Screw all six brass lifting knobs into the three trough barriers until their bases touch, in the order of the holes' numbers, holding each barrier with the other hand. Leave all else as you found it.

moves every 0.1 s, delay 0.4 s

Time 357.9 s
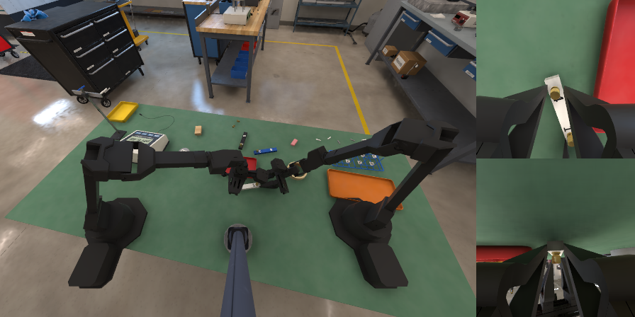C555 R520661327419557485518501402019 L495659326496600500503501600021 E500555

L503490502503423498500
L503490502503423498500
L503490502503423498500
L504490502503423498500
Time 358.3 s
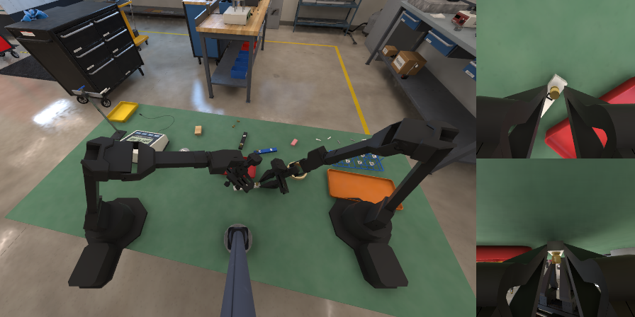C555 R520661327419557485518501402019 L495659326496600500424497565021 E500555

L504490502503423497500
L504490502503423497500
L504490502503423497500
L503490501503423498500
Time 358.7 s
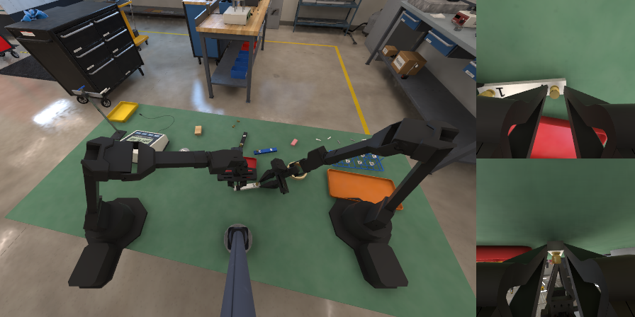C555 R520661327419557485518501402019 L495659326496600499402496481021 E500555

L503490501503427498500
L503490501502448498500
L503490501501472498500
hold
